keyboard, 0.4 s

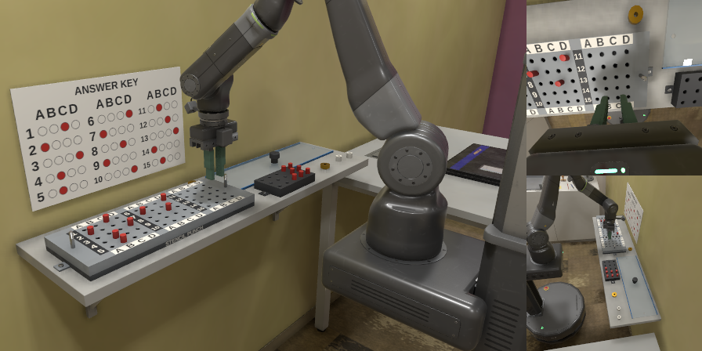R -111 401 1059, 0 100 0, 66 0 75, 22. Base. Camera 498, 0 36 93, 100 -1 0

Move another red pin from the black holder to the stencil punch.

> d79 w56
